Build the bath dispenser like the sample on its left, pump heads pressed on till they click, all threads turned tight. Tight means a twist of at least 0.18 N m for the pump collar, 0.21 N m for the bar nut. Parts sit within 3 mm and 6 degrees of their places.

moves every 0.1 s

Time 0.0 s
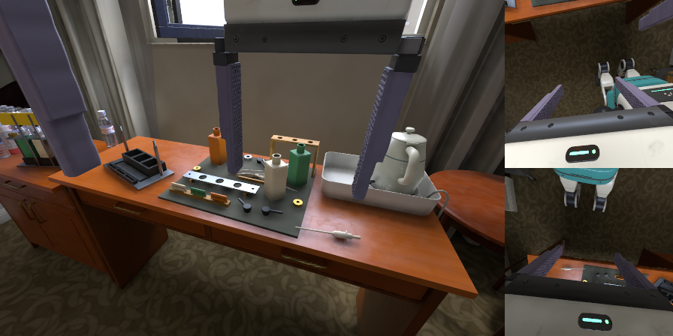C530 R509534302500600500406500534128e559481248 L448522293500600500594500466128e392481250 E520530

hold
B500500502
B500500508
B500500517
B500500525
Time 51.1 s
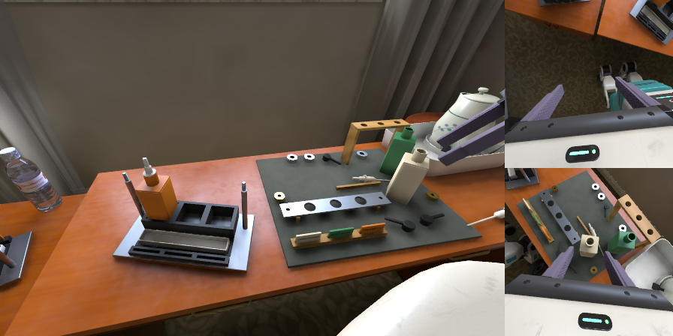C538 R604567353458587527553500585075e628540267 L406519229500600500583500556128e410480160 E466537

R496508503
R491518506
R487526509500501500500
R485529510
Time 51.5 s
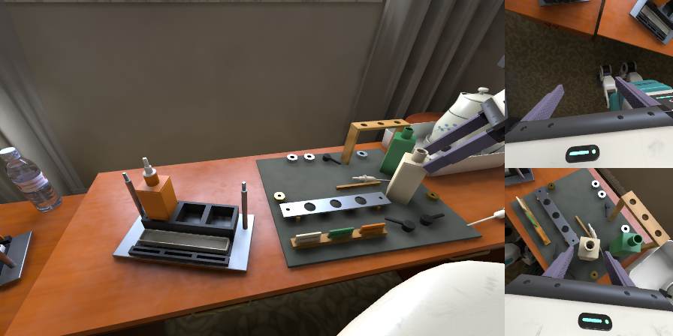C538 R599576356458587527554500584075e628541266 L406519229500600500583500556128e410480160 E466537

R486526509501501500500
R489521507
R492515505e500504501
R494511503e499505502
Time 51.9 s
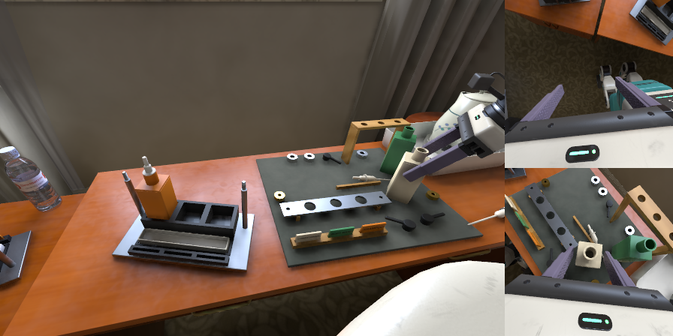C538 R595584359458587528555500584075e628541267 L406519229500600500583500556128e411480160 E466537

R497506502 Le499498500
R499502501500500500460e500499501
R500501499499500500460
R500499500500500500460
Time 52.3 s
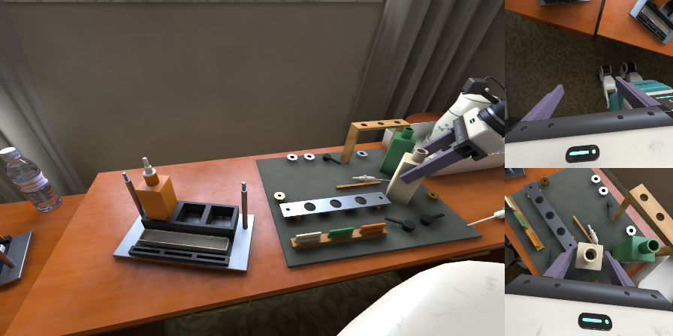C538 R594585359458587527555500584062e628543267 L406519229500600500583500556128e410481160 E466537

R500500500500500500460
R500500500500500500460
R500500500500500500490
R500499500500500500490
R500492500500500500490
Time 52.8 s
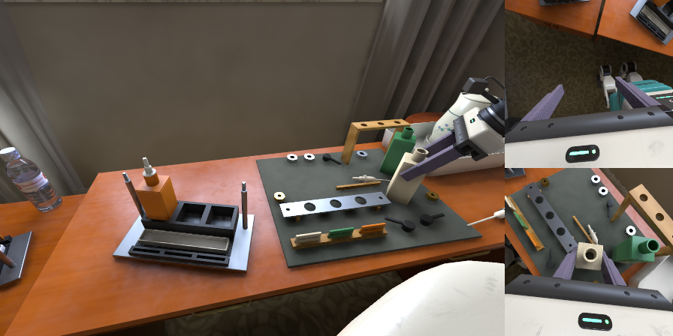C538 R594585359458587527555500584052e628543267 L406519229500600500583500556128e410481160 E466537

R499485500
R493482500
R485481500
R471480499
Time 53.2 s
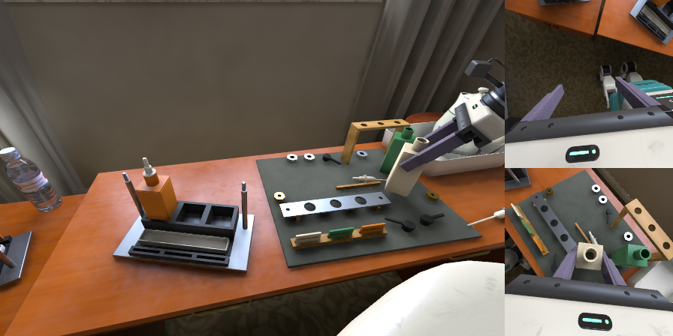C538 R589577359458587527555500584052e627541269 L406519229500600500583500556128e410481160 E466537

R458478499
R449479498e496499519
R445481497
R442484496
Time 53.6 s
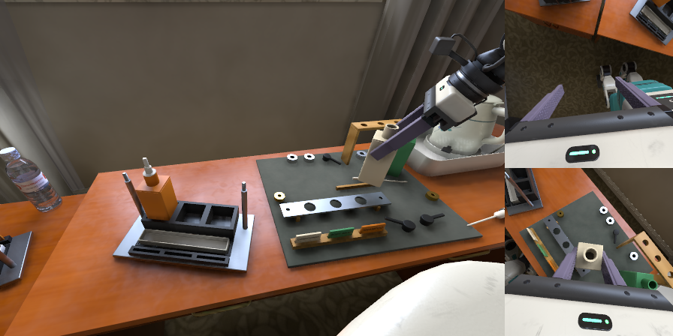C538 R567568358459587528555500584052e626540276 L406519229500600500583500556128e410480160 E466537

R441488495
R441491494
R440493494
R440495493499496500500
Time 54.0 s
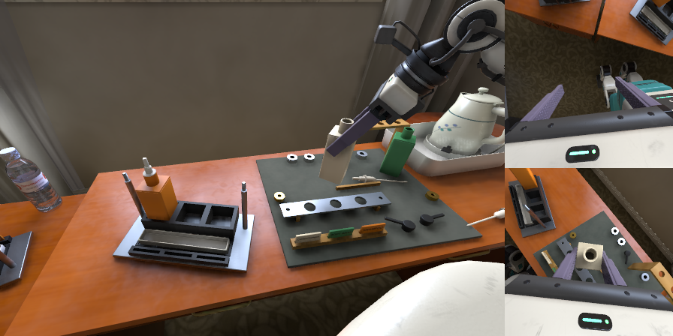C538 R544565355459587528555500584052e621538290 L406519229500600500583500556128e410481160 E466537

R440497493498492499500
R441497492497489498500
R441496492496486498500
R440496492496484499500e456496545
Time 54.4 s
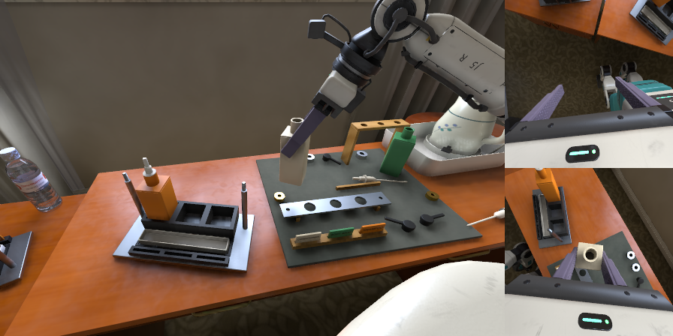C538 R515563351458589514538503593052e607537311 L406519229500600500583500556128e410481160 E466537

R440495492497484499500e453494540
R440495491497484499500e451493535
R440497490497485500500e449494530
R441500487497489500500e451497524
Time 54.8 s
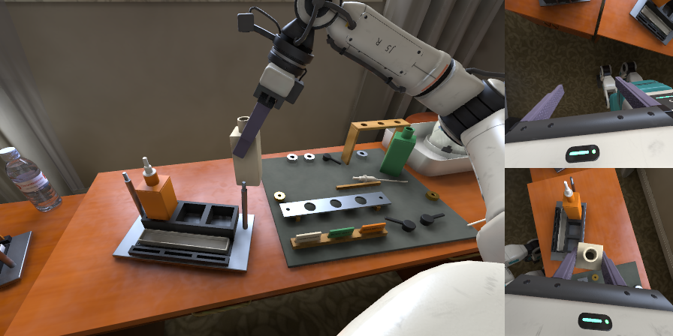C538 R488562347457590500516508598052e585534327 L406519229500600500583500556128e411481160 E466537

R443505484498494500500
R445510481500497501500
R449514479
R460515480
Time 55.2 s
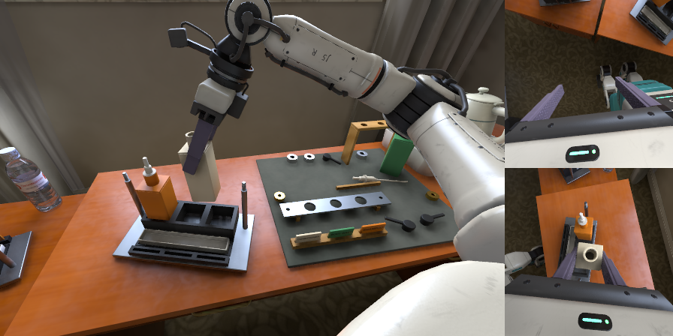C538 R465567338458591497511508599052e565534334 L406519229500600500583500556128e411480160 E466537

R471515483
R483513489
R493512495
R498508499
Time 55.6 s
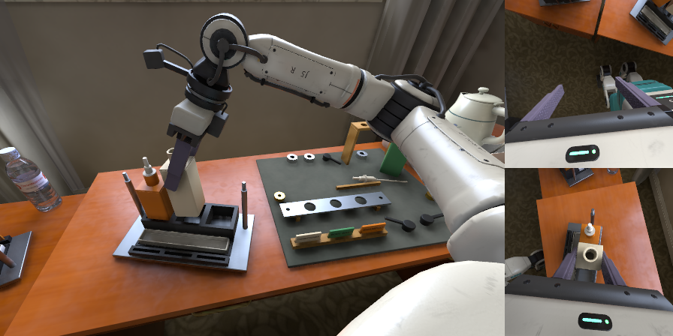C538 R459572334457590497512508599052e559536335 L406519229500600500583500556128e410480160 E466537

hold
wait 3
R500500501
R500502501500501500500
R500504501
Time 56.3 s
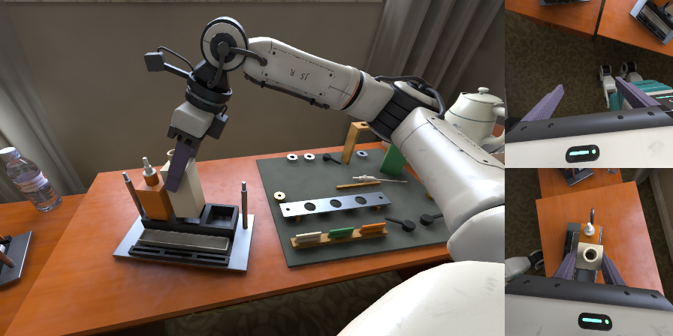C538 R459573335457590498512508599052e559537335 L406519229500600500583500556128e410480160 E466537

R500505500
R500505500
R500504500
R500503501
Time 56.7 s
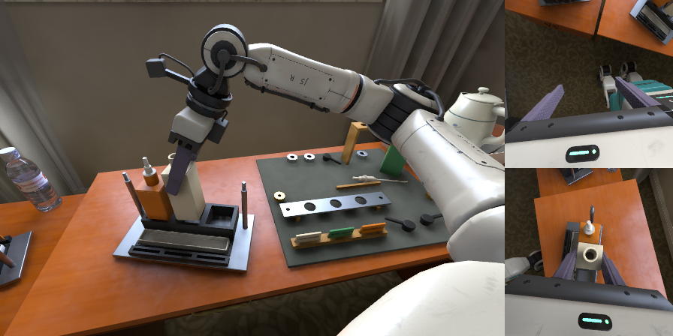C538 R459575335457590498512508599052e559538335 L406519229500600500583500556128e410480160 E466537

R499502502
R498501503
R498500503
R499501501500500501500
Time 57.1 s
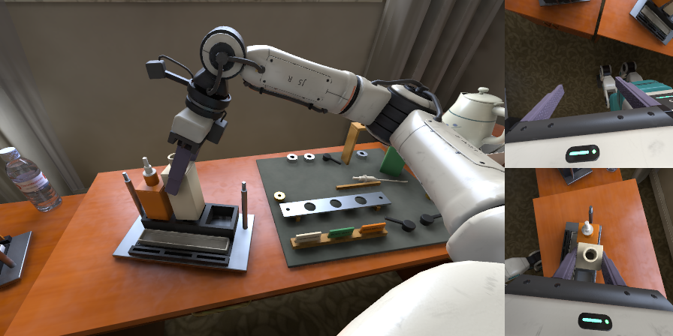C538 R458575336457590497512509599052e559538335 L406519229500600500583500556128e410481160 E466537

R500502500502500502500
R501503499503500502500
R501504499503501502500
R502505499503500502500
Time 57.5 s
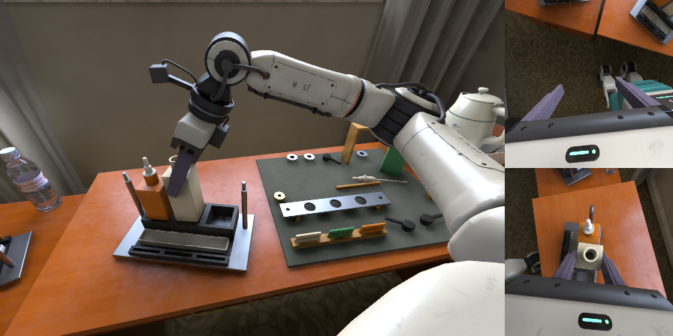C538 R459577335455589500512506599052e561539335 L406519229500600500583500556128e410480160 E466537

R502504499503500502500
R501504499
R501504499502500501500
R502504498503500502500
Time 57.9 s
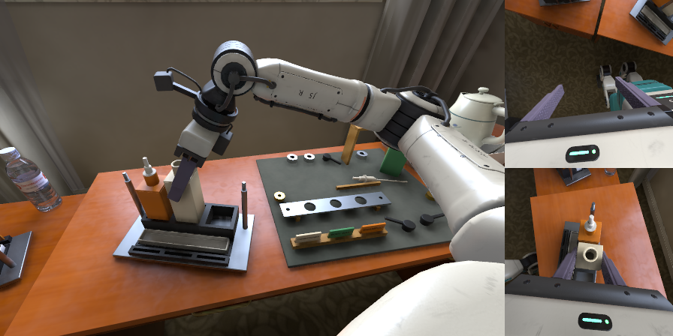C538 R459579334452588503512504599052e563540334 L406519229500600500583500556128e410480160 E466537

R502504498
R501505499501500501500
R500505499
R501505499501500500500
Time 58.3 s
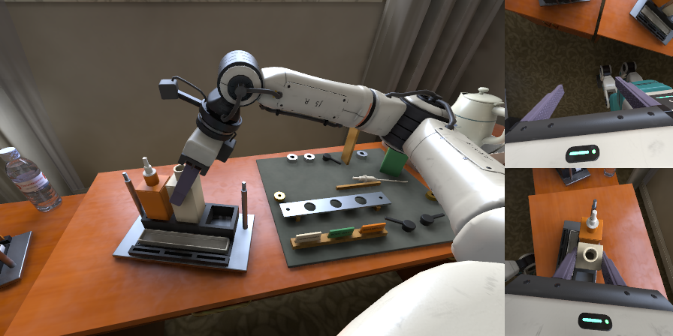C538 R460581334451587505512501599052e566541334 L406519229500600500583500556128e410480160 E466537

R501505499
R500506499
R500506500500500501500
R500505500
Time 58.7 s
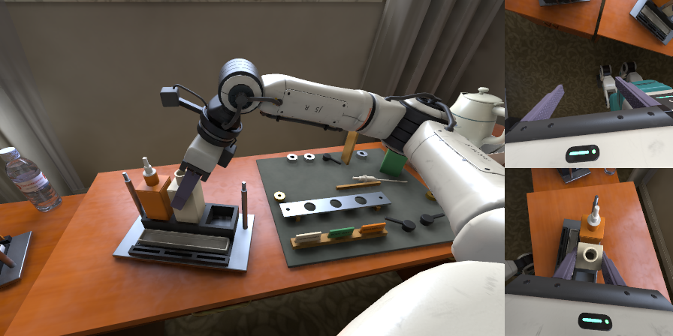C538 R460583334450587506512501599052e566542334 L406519229500600500583500556128e410480160 E466537

R501504500
R501504499
hold
R500502500500500500500
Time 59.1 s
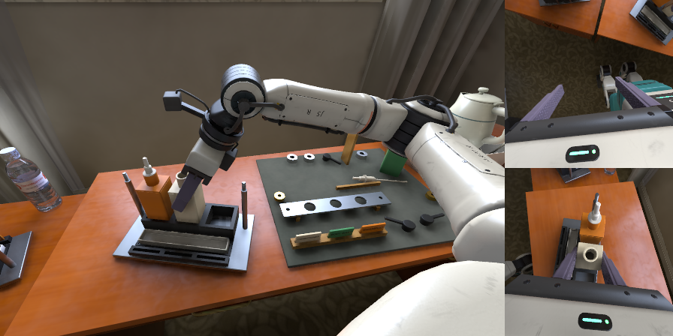C538 R460584334450586506512500599052e567543334 L406519229500600500583500556128e410480160 E466537

hold
hold
R500500500
R500500500500500500511
R500499500
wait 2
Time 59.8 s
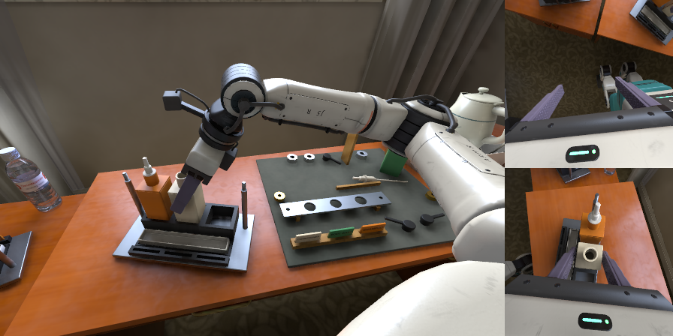C538 R460584333450586506512500599063e567543333 L406519229500600500583500556128e410480160 E466537

R500499500
R500491500
R500481500e499489501
R500469500e497484501
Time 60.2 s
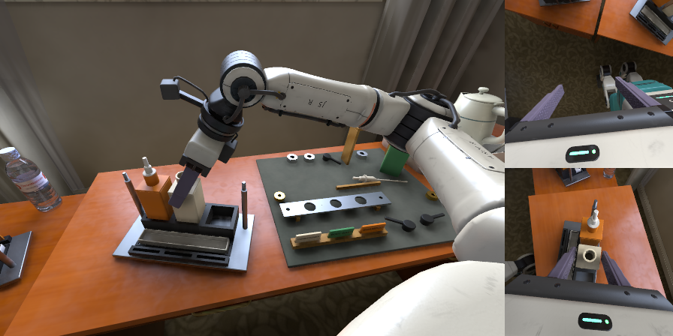C538 R460578333450586506512500599063e567541334 L406519229500600500583500556128e410481160 E466537

R501462500500500500512e494483501
R506464501e498486500
R514471502e507489498
R530475504500501500500e522492494
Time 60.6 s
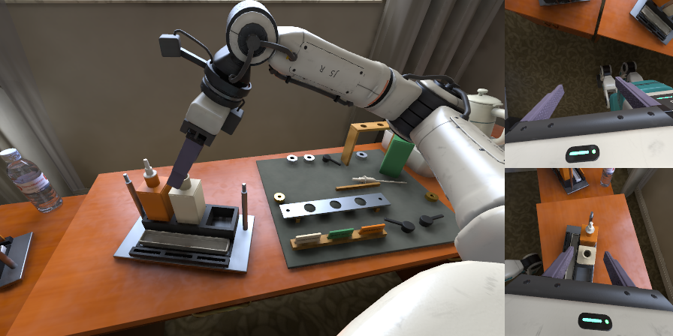C538 R465565334450586506513500599075e567536333 L406520229500600500583500556128e410481159 E466537

R545477506500502500500e536494489
R555480510500503500500e544497484
R559484512500504499500e546498480
R561488513499505499500
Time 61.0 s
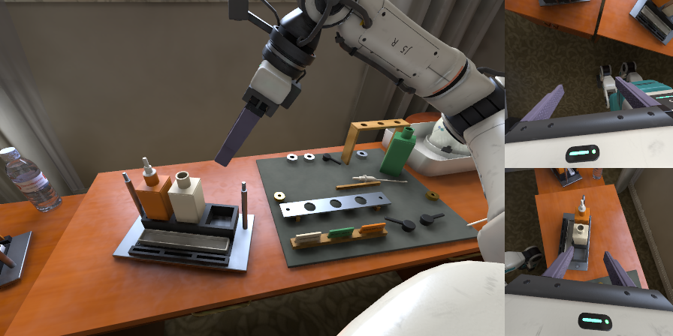C538 R489556339450586509518500598075e585533327 L406519229500600500583500556128e410481160 E466537

R562491515499505499500
R562495517500506499500
R562497518500506499500
R562499519500506499500
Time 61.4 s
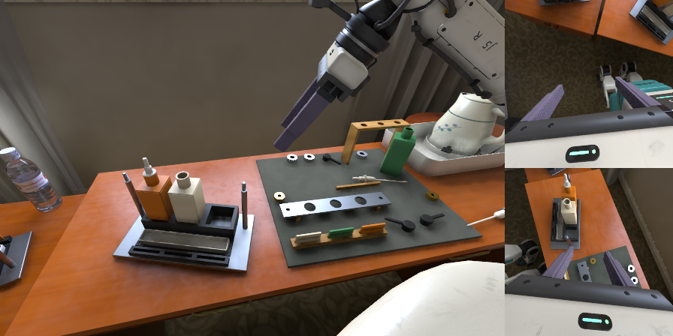C538 R512553345451586513525500597075e604535314 L406519229500600500583500556128e410481160 E466537

R561500519500507499500
R561500519500507499500
R561500519499506499500
R561501519499506499500
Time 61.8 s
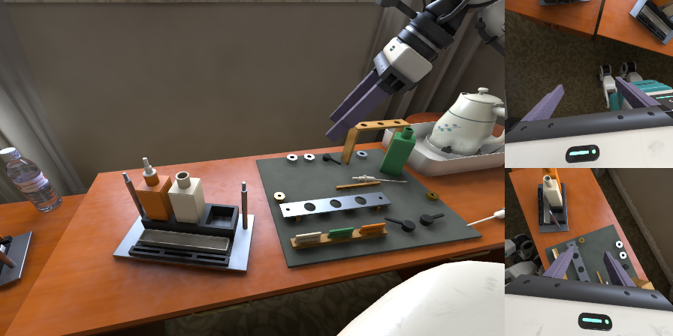C538 R543553354453587517535501594075e616537299 L406519229500600500583500556128e410481160 E466537

R561501519500507499500e513504479
R561501519501507499500e510505484
R561502519500507499500
R562502519500507499500
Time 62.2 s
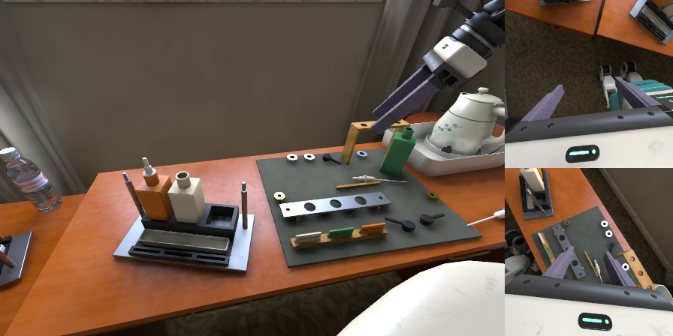C538 R569554363455587522545501589075e621538291 L406519229500600500583500556128e410481160 E466537

R561503519501506499500
R560504520501506499500
R560507521500506500500
R558511523500505500500
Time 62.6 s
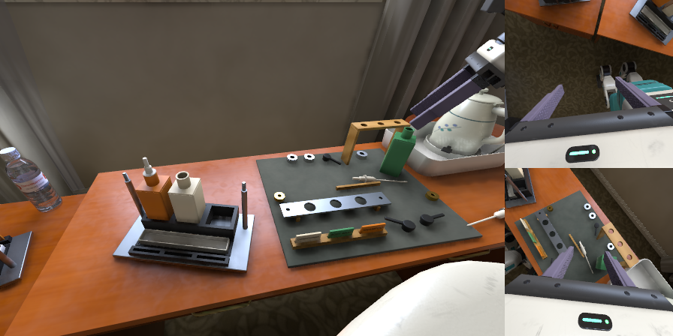C538 R596556371456586526552501586075e621538290 L406519229500600500583500556128e410481160 E466537

R555515523500503499500
R543518522
R529520519
R513519515501501498500
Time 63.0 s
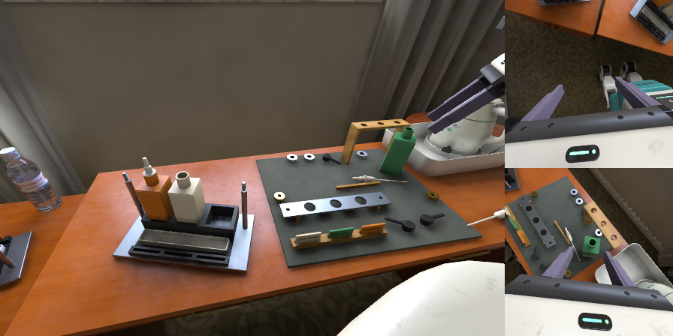C538 R613564379457586526553501585075e617537298 L406519229500600500583500556128e410481159 E466537

R501516510
R497508504
R499502502
hold
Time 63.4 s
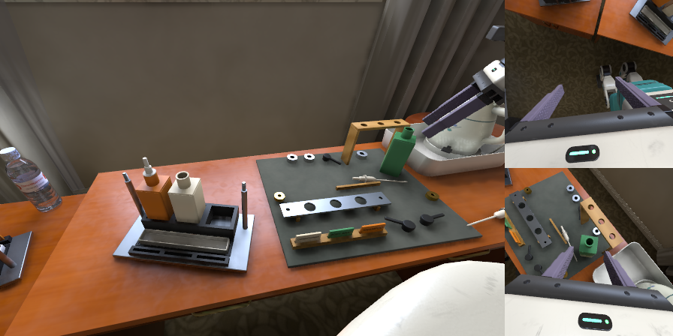C538 R612567381458587527554500584075e617537297 L406519229500600500583500556128e410481160 E466537

hold
R499500500
hold
R499502500
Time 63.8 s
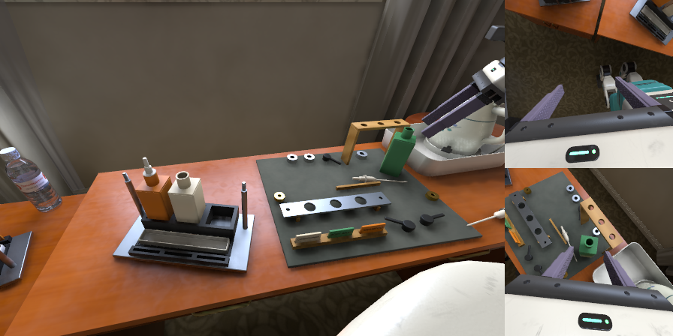C538 R612567381458587527554500584075e617537297 L406519229500600500583500556128e410481160 E466537

R496509503
R491517506
R487525508500501501500e505505494
R485530508
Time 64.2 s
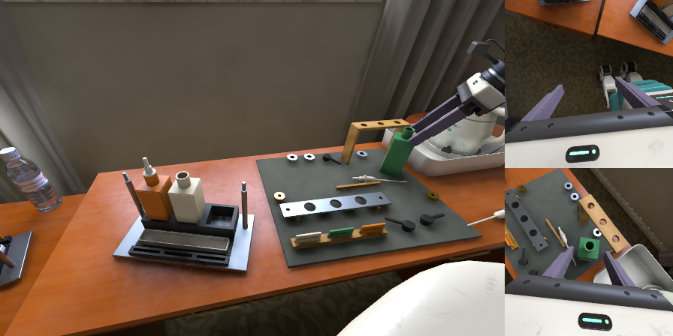C538 R608576384458586527554500584075e618538296 L406519229500600500583500556128e410481160 E466537

R486527508
R488522506
R491515505
R494511503
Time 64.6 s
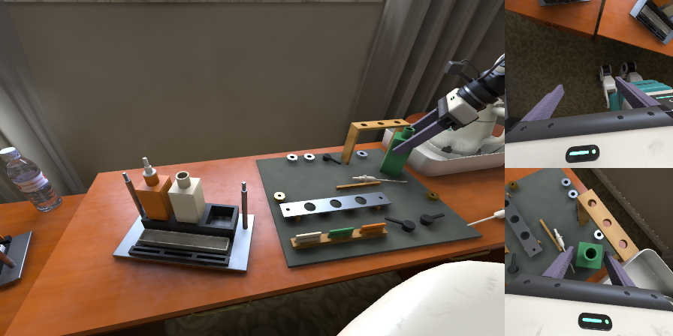C538 R603584386458586527554500584075e619538295 L406519229500600500583500556128e410481160 E466537

R497506502
R500502501500500500460
R500500500500500500460
R500500500500500500460
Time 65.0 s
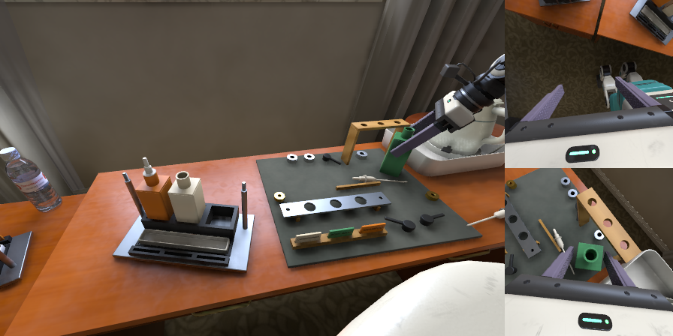C538 R602585387458586527554500584071e619538295 L406519229500600500583500556128e410481160 E466537

hold
R500500500500500500460
R500500500500500500490
R500498500500500500490
R500491500500500500490
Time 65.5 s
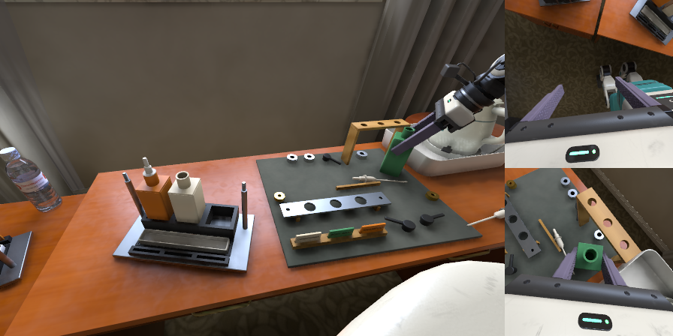C538 R603585387458586527554500584052e619538295 L406519229500600500583500556128e410481160 E466537

R499484499
R493480497
R485479494
R472476488
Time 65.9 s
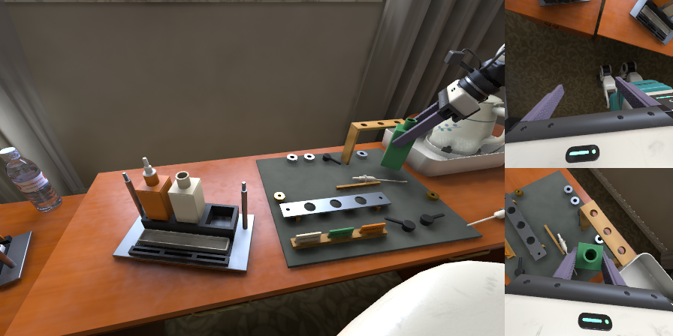C538 R599577385458586527555500584052e619538295 L406519229500600500583500556128e410481160 E466537

R460472483
R453472480
R449474479
R447476479e500503503
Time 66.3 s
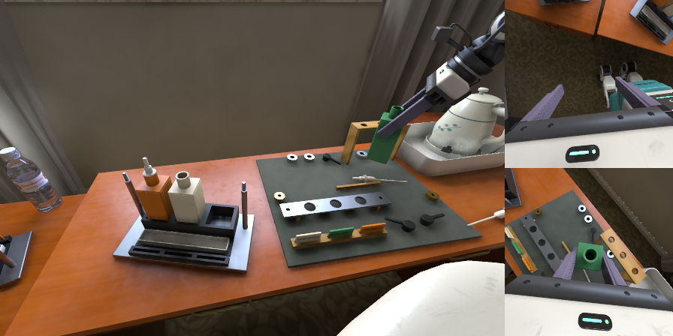C538 R580566377458587528555499584052e621537291 L406519229500600500583500556128e410480160 E466537

R445478480
R444480480
R443483480499498500500
R443485479498492499500
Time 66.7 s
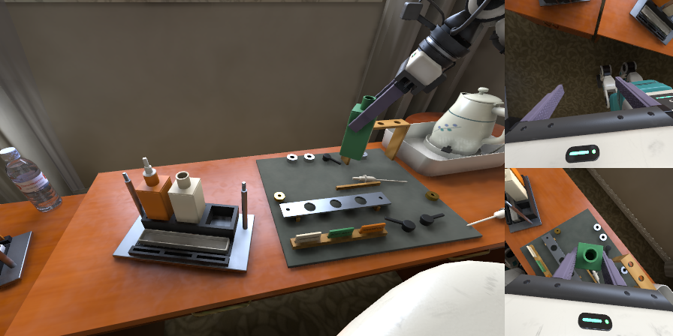C538 R559558369458587528555500584052e618537296 L406519229500600500583500556128e410480160 E466537

R443486478496486498500
R442486478495482498500
R442486478495480498500
R442487478495480499500e462493537
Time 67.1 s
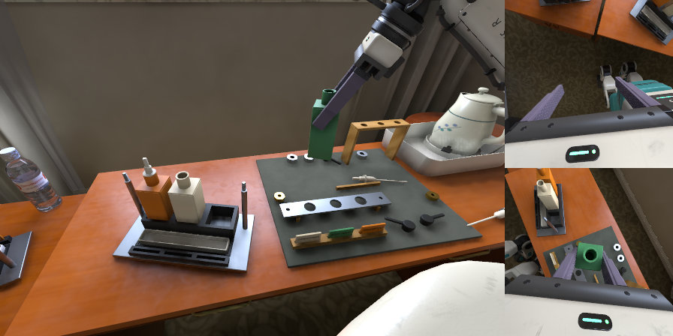C538 R534552360457589513535503594052e605536313 L406519229500600500583500556128e410480160 E466537

R442488478495482499500e460490533
R443488478497487500500
R443489478499493500500
R443489477
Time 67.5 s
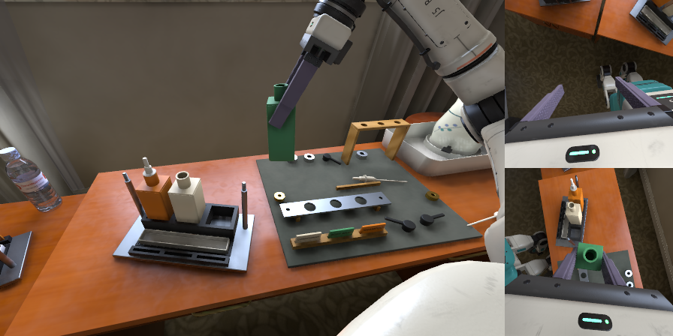C538 R506546349458590498512508599052e588531325 L406519229500600500583500556128e410481160 E466537

R445492475
R450500475
R456510476
R466526480e487506505
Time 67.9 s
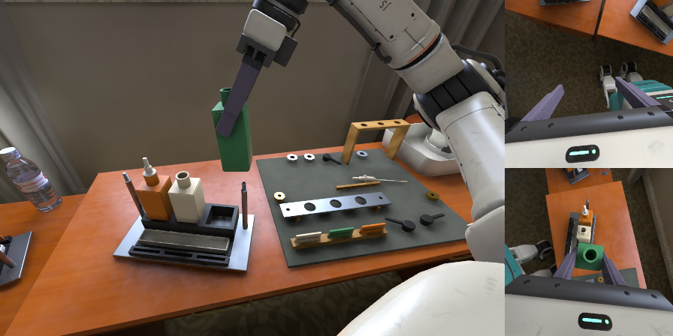C538 R483546338458591498512508599052e572529331 L406519229500600500583500556128e410481160 E466537

R475539485e498511502
R485548491e504519501
R493549495e510521499
R498539498
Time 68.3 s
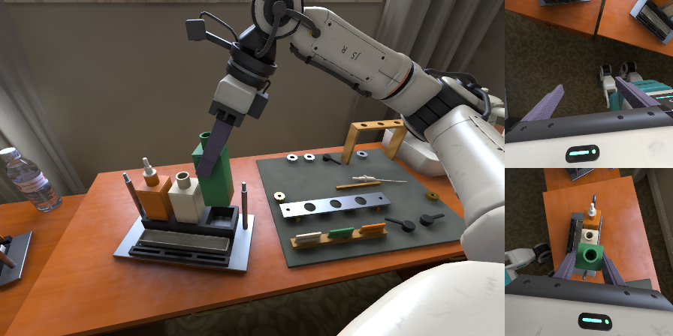C538 R476565333457590498512508599052e573535332 L406519229500600500583500556128e410481160 E466537

R500526500
R500513500
hold
hold
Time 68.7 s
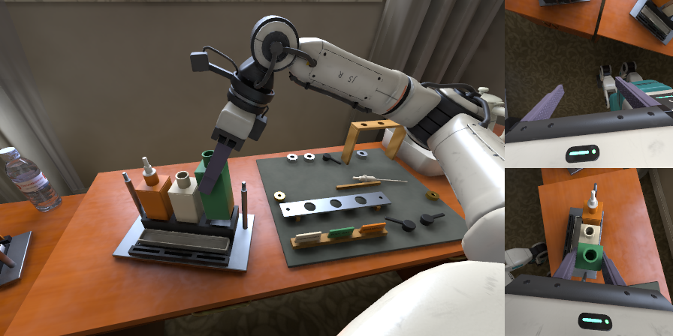C538 R476572333457590498512508599052e575538331 L406519229500600500583500556128e410480160 E466537

hold
hold
R500501500499500501500
R500503500499501501500
R500505500499502501500
